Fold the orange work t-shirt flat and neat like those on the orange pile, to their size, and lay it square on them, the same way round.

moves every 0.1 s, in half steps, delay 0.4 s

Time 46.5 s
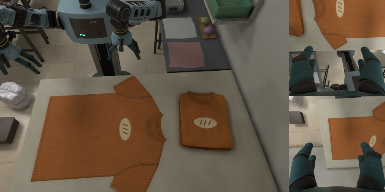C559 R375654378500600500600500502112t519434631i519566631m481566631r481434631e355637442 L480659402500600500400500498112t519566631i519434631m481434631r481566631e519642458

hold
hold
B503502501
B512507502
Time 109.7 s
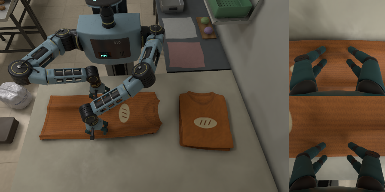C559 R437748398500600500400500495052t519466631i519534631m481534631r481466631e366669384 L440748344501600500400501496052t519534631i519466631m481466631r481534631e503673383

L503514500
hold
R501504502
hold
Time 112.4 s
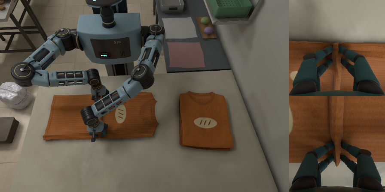C559 R437753398501600500400501495014t519487631i519517631m481516631r481486631e367672383 L440753343500600500400501496009t519508632i519484631m481482631r481518631e502676383

Rm500498499r500506500 Lm500507500r500494500
Rt500508497i500489496m500489495r500510496 Lm500502499r500493499
Rt500519491i500472486m500472485r500526485 Lr500492499
Rt500528483i500460473m500459471r500538471 Lt500487494i500519492m500520491r500481491
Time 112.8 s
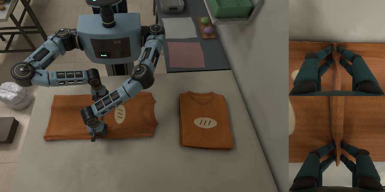C559 R437753398501600500400501495008t519491632i519515632m481514632r481489632e367672383 L440753344501600500400501496003t519504632i519485632m481485632r481514632e502676383

Rt500529480i500458468m500456466r500540466 Lt500477486i500535480m500536479r500467479
Lt500470478i500544467m500544466r500460466
hold
Lr500462468
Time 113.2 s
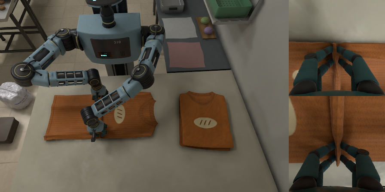C559 R437753398501600500400501495004t519492631i519513631m481512631r481492631e367672383 L440753343500600500400501496004t519505632i519484632m481486632r481511632e502676383

hold
Rt500527482
hold
hold
hold
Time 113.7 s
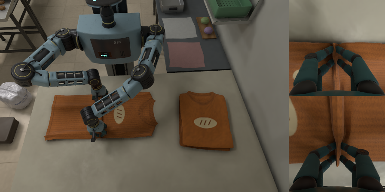C559 R437753398501600500400501495002t519494630i519512631m481511631r481492631e367672383 L440753343501600500400501496000t519502631i519486631m481489631r481507630e502676383

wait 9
R501496502 L504494502
R504486502 L506484501
R508474501 L508474501
R511464502 L511464502
R515458504e512472496 L515458504e519468499
R520454503 L518454504
R522452504 L522452504
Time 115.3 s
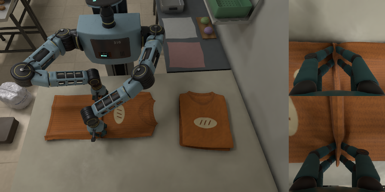C559 R438752398501600500400501495002t519494630i519513631m481511631r481492631e367672383 L440752343501600500400501496000t519502631i519486631m481489631r481507630e502676383

R527452503 L527450503
R530450504 L531450502
R534450503 L534448503
R537448503 L538448505
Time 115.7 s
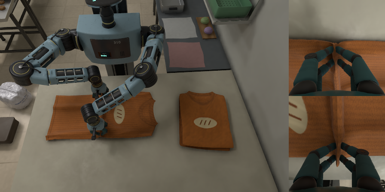C559 R440745398501600500400501495002t519494630i519513631m481511631r481492631e368668383 L442746343500600500400500496000t519502631i519486631m481489631r481507630e505671382

R540448504 L538446505
R540448504 L540446504
R540448504 L540448504
R540448504 L540448504
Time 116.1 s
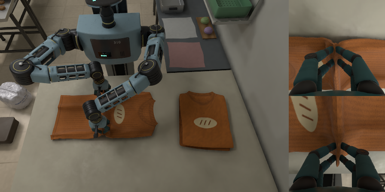C559 R444738399500600500400500495002t519494630i519512631m481511631r481492631e372664382 L447738344500600500400500496000t519502631i519486631m481489631r481507630e510666382

R538448505 L538448505
R537450503 L535448504
R535450504 L535450504
R532454504 L534452503
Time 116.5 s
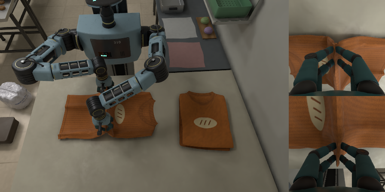C559 R450729399500600500400500495002t519494630i519512631m481511631r481492631e377660380 L453730344500600500400500496000t519502631i519486631m481489631r481507630e517661382

R530456504 L532456504
R528460505 L530458504
R527462503 L525462504
R524466503 L522466504
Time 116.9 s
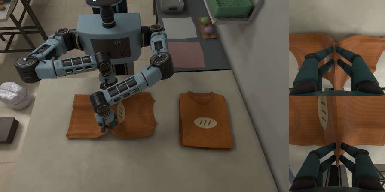C559 R456722399500600500400500495002t519494630i519512631m481511631r481492631e382657379 L458722344500600500400500496000t519502631i519486631m481489631r481507630e523657383

R520470503 L520470503
R514480502 L514478502
hold
hold
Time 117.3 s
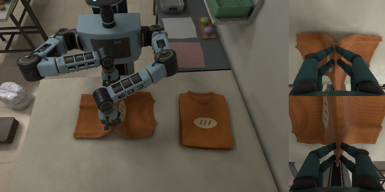C559 R460715399500600500400500495002t519494630i519513631m481511631r481492631e387654379 L463715345500600500400500496000t519502631i519486631m481489631r481507630e527654385

hold
R500498503
hold
hold
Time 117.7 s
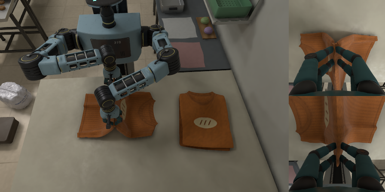C559 R462712399500600500400500495002t519494630i519513631m481511631r481492631e389652379 L465712345500600500400500496000t519502631i519486631m481489631r481507630e529652386

hold
hold
L498500504
hold
hold
L500498503
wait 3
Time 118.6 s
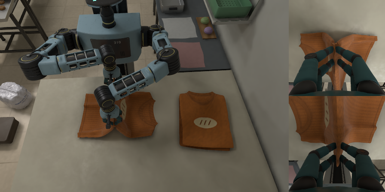C559 R462712399501600500400501495002t519494630i519513631m481511631r481492631e389652379 L465712345500600500400500496000t519502631i519486631m481489631r481507630e529652386

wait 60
R507490503 L507490503
R511480502 L512480503
R520470503 L520470503
R524464503 L524464503
R528460505 L527458503
R530456504 L530454504
R532452504 L532450504
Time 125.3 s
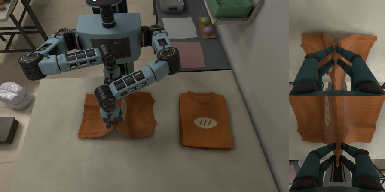C559 R463710399501600500400501495002t519494630i519513631m481511631r481492631e390652379 L466711345500600500400500496000t519502631i519486631m481489631r481507630e530652386

R535448504 L535448504
R535446504e534472510 L537446503e523476518
R537444503 L538444505
R537444503 L538444505
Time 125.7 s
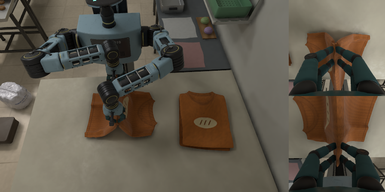C559 R468704400500600500400500495002t519494630i519513631m481511631r481492631e393649380 L470704345500600500400500496000t519502631i519486631m481489631r481507630e533649387

R536444506 L535442504
R536444506 L535444504
R535444504 L535444504
R535446504 L535446504
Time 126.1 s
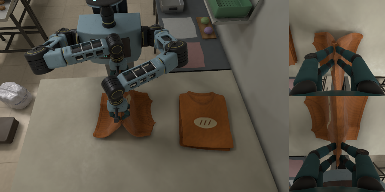C559 R473696400500600500400500495002t519494630i519513631m481511631r481492631e399645381 L476696345500600500400500496000t519502631i519486631m481489631r481507630e537646390

R532450504 L532448504
R530454504 L530452504
R527458503 L527456503
R524462503 L524462503
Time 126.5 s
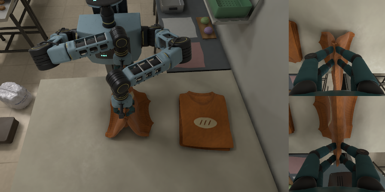C559 R479687400500600500400500495002t519494630i519513631m481511631r481492631e404641383 L482687345500600500400500496000t519502631i519486631m481489631r481507630e540643393

R520466503 L520466503
R512476503 L512476503
hold
hold
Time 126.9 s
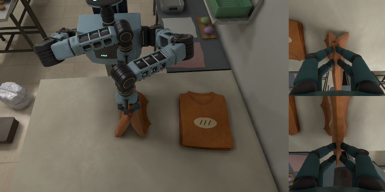C559 R484680400500600500400500495002t519494630i519513631m481511631r481492631e410639385 L487680346500600500400500496000t519502631i519486631m481489631r481507630e543641395

hold
hold
hold
hold
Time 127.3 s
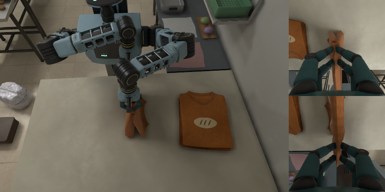C559 R486677400500600500400500495002t519494630i519513631m481511631r481492631e413637387 L489677346500600500400500496000t519502631i519486631m481489631r481507630e543640396

hold
hold
hold
hold
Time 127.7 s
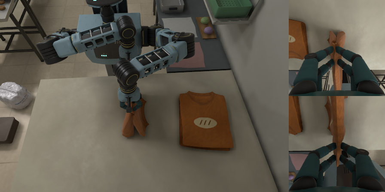C559 R486677400500600500400500495002t519494630i519513631m481511631r481492631e413637387 L489677346500600500400500496000t519502631i519486631m481489631r481507630e543640396

L497498502
R498494504 L497492502
R498480504e501480502 L497480502e498480501
R498462504e501462502 L497462502e498460501
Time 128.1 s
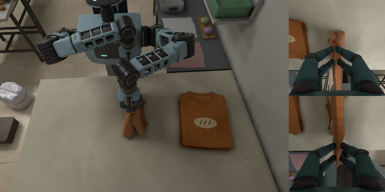C559 R486677400500600500400500495002t519494630i519513631m481511631r481492631e413637387 L489677346500600500400500496000t519502631i519486631m481489631r481507630e543640396

R500442503e501444502 L498442504e498444501
R500430503e502438503 L498428504e496438501
R498432501e501438502 L498430504e497440500
R497434502e501440502 L498432501e497440500
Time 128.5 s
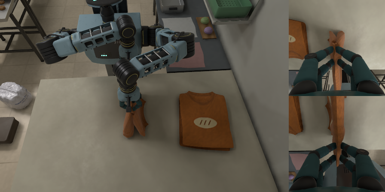C559 R486675400500600500400500495002t519494630i519513631m481511631r481492631e413636387 L489675346500600500400500496000t519502631i519486631m481489631r481507630e543639396

R497438502e500442500 L498438501e497442500
R497442502e500444500 L498442501e499444498
R500446503e500446497 L498448504e502446499
R500458503e499452496 L498460504e503452498
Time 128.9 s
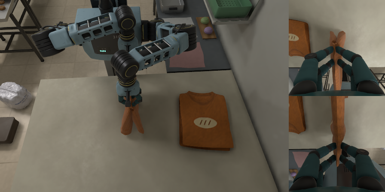C559 R486665400500600500400500495002t519494630i519513631m481511631r481492631e413627388 L489665346500600500400500496000t519502631i519486631m481489631r481507630e543630396

hold
L498488501
hold
hold
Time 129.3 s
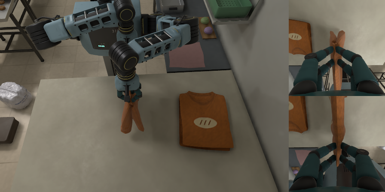C559 R486656400500600500400500495002t519494630i519513631m481511631r481492631e413618388 L489656346500600500400500496000t519502631i519486631m481489631r481507630e543621396

R497498502
hold
hold
hold
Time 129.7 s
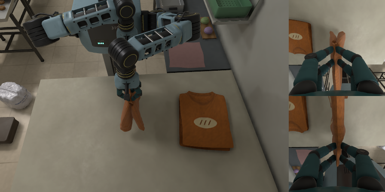C559 R487654400500600500400500495002t519494630i519513631m481511631r481492631e413614387 L489654346500600500400500496000t519502631i519486631m481489631r481507630e543617396

hold
hold
hold
hold
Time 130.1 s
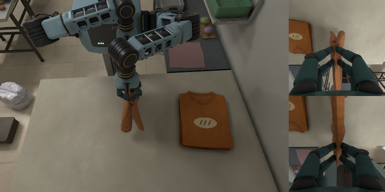C559 R486654400500600500400500495002t519494630i519513631m481511631r481492631e413614387 L489654346500600500400500496000t519502631i519486631m481489631r481507630e543617396

L498498504
hold
hold
hold
hold
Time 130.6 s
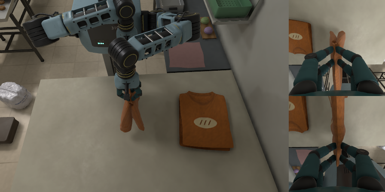C559 R486654400500600500400500495002t519494630i519513631m481511631r481492631e413614387 L489654346500600500400500496000t519502631i519486631m481489631r481507630e543617396

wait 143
R500498503 L500498503500498500500
L502498503
R502498503499498498500 L508498504500496500500
R503498505499496498500 L515498504499494498500
R506498505499492498500 L521498505499492498500
R508500504496492498500 L526498506500492497500
R511500505496490498500 L532498507500490497500
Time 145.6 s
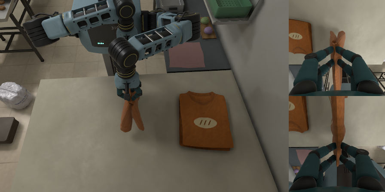C559 R487654400500600500400500495002t519494630i519512631m481511631r481492631e413614387 L489654346500600500400500495000t519502631i519486631m481489631r481507630e543617396

R513500505497488495500 L537500508500488497500
R515498504497486495500 L542500507499486496500
R516498506497484495500 L546500509501484494500
R518498504497482495500 L549498510501482494500
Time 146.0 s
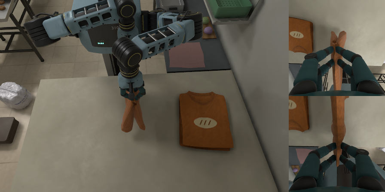C559 R488654401501600499400501492002t519494630i519512631m481511631r481492631e413614387 L492654346501600500400501491000t519502631i519486631m481489631r481507630e545617397

R518498504495482493500 L553498512501482494500
R521498505497480492500 L557498511501480494500
R522498504496480491500m500458467 L561498513503480493500
R524498503496478491500r500540467 L564498514503478493500
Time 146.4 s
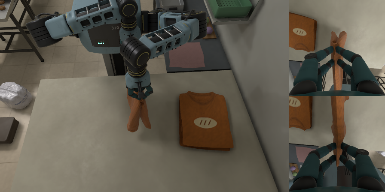C559 R490654401504600498401503484002t519494630i519512631m481511631r481492631e415615387 L499654347503600500401503484000t519502631i519486631m481489631r481507630e549617399

R524500503496478491500 L565498515503478493500
R526500501496476491500 L568498516503476493500e531502527
R526500501496476491500 L570498519503476493500e530500528
R527498500496476491500 L572498518503474493500e528494532
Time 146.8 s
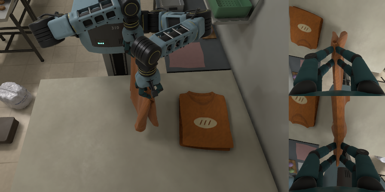C559 R494654401508600496404506474002t519494630i519512631m481511631r481492631e417615388 L509654348506600502404506474000t518502631i519486631m481489631r481507630e555618402

R527498500496476491500 L573498519503474493500e526492533
R528498497496476491500 L573498519504474492500e526494533
R529498496497474490500 L572498522504474492500
R531498495497474490500 L572498522504474492500
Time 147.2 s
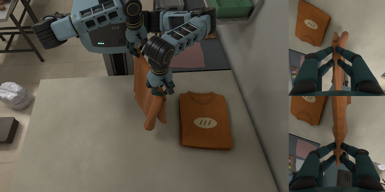C559 R499654401512599496408510462002t519494630i519512631m481511631r481492631e419616387 L520654350508600504408509462000t518502631i519486631m481489631r481507630e560619406

R531500495497474490500 L572498522504474492500e524502530
R531500495497474490500 L572498522504474492500e519498530
R531498495497476490500 L571498523504474492500e519498530
R531498495500476490500 L568498523504476492500e519504526
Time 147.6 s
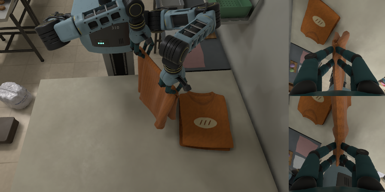C559 R504654400518598496415513450002t520494630i519512631m481511631r481492631e421618387 L532654353511599507415513449000t518502631i519486631m481489631r481507630e565618412

R531498495500476490500 L566498524504476495500e519508523
R531500492500476490500 L565496525505476494500
R530498491499478491500 L565498525505476494500
R530498491499478491500 L561498523505478494500
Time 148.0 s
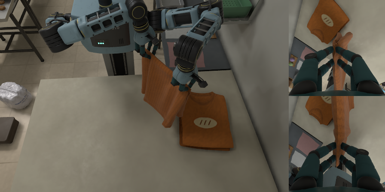C559 R509654399523597498423517438002t520494630i519512631m481511631r481492631e423620387 L543654356513599511423517438000t518502631i519486631m481489631r481507630e569618417

R529498492500478490500 L559498524504478495500e514504520
R527500493500480490500 L555498522504480495500e510496520
R527500493500480490500 L552498522504480495500e505490521
R527500493500482493500 L548498522504482495500e503490518
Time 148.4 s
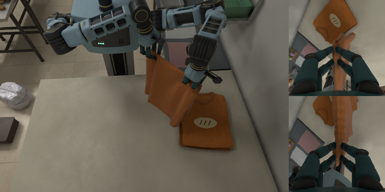C559 R515654398527596502432520429002t520494630i519512631m481511631r481492631e426622387 L554654360514598515433520429000t518502631i519486631m481489631r481507630e572620421

R524498493500482493500 L544498520505482497500e502490516
R523498494500484493500 L541496520505484497500e500492514
R521498495500486493500 L537496518505484497500e499492513
R518498494501488494500 L532498517503486498500e500492510
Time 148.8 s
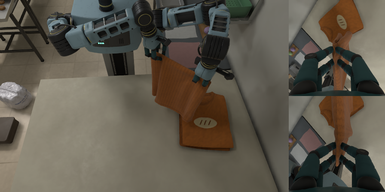C559 R520654396531595505441524423002t520494630i519512631m481511631r481492631e429624387 L563654363514597519441523422000t518502631i519486631m481489631r481507630e574620424

R517498496501488494500 L528498515502488496500e499494508
R512498496 L522498514502490496500e499494506
R510498497502492496500 L518498512e498496504
R507498500500494497500 L511496509502494499500
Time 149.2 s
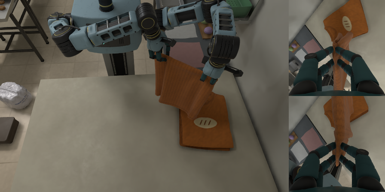C559 R524654395534594508449526418002t520494630i519512631m481511631r481492631e432626388 L570654366513597522449526418000t518502631i519486631m481489631r481507630e574619427

L507498507
hold
R498498501499498498500
hold
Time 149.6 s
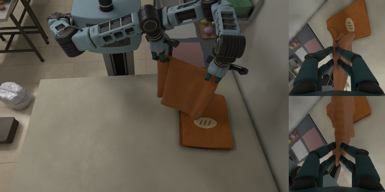C559 R526654394535593511453527416002t520494630i519512631m481511631r481492631e434627389 L574654367513596524453527416000t518502631i519486631m481489631r481507630e574618429

hold
hold
hold
hold
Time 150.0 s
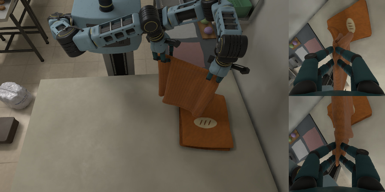C559 R527654394535593511455528415002t520494630i519512631m481510631r481492631e435628389 L575654368513596524454528415000t518502631i519486631m481489631r481507630e574618429

R495498503
R493498505
hold
hold
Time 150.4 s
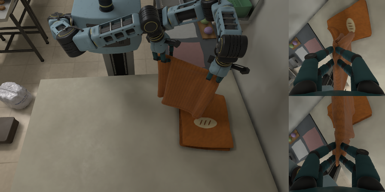C559 R527654394535593511455528415002t520494630i519512631m481510631r481492631e435628389 L575654368513596524454528415000t518502631i519486631m481489631r481507630e574618429

hold
hold
hold
hold
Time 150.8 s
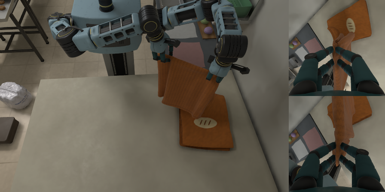C559 R527654394535593511455528415002t520494630i519512631m481510631r481492631e434628389 L575654368513596524454528415000t518502631i519486631m481489631r481507630e574618429

hold
hold
hold
hold
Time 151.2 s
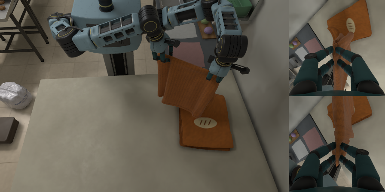C559 R527654394535593511455528415002t520494630i519512631m481510631r481492631e434628389 L575654368513596524454528415000t518502631i519486631m481489631r481507630e574618429

hold
hold
hold
hold
hold
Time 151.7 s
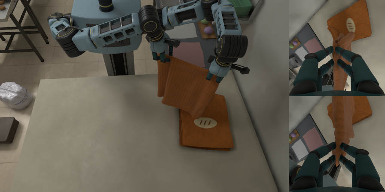C559 R527654394535593511455528415002t520494630i519512631m481510631r481492631e434628389 L575654368513596524454528415000t518502631i519486631m481489631r481507630e574618429

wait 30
B501501500
B507507500
B517518500
B526529500
B531535500
B531533501
L501498502 B524525501
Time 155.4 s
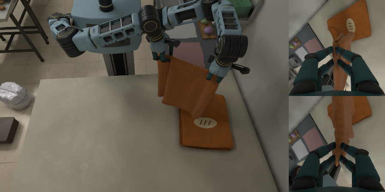C559 R527654394536593511455528415002t520494630i519512631m481510631r481492631e435628388 L576654368513596524455528415000t518502631i519486631m481489631r481507630e575618428

B512513501
B502503507
B499499520
B499499537
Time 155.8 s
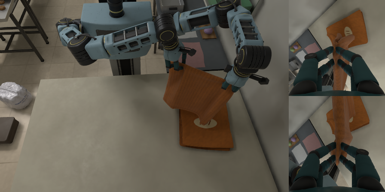C559 R542655381535593512455528415002t520494630i519512631m481510631r481492631e449628377 L591655355512596525454528415000t518502631i519486631m481489631r481507630e589618417

B500500552
B500500563
B500500570
B500500574
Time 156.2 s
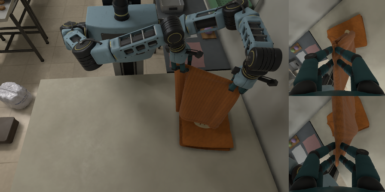C559 R545653382536593512457528414002t520494630i519512631m481510631r481492631e453627373 L594653357513596525457528414000t518502631i519486631m481489631r481507630e593618418

B500500573
B500500567
B500500557
B500500545
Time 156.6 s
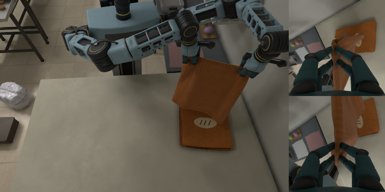C559 R558655393532593518472528408002t520494630i519512631m481510631r481492631e467628371 L610655377507596527472528408000t518502631i519486631m481489631r481507630e597618438

B500500530
hold
hold
hold
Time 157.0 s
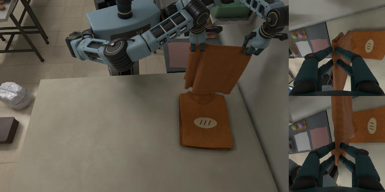C559 R565654411528593524490527404002t520494630i519512631m481510631r481492631e482628371 L620654405503596527490527404000t518502631i519486631m481489631r481507630e597618461

hold
hold
hold
hold
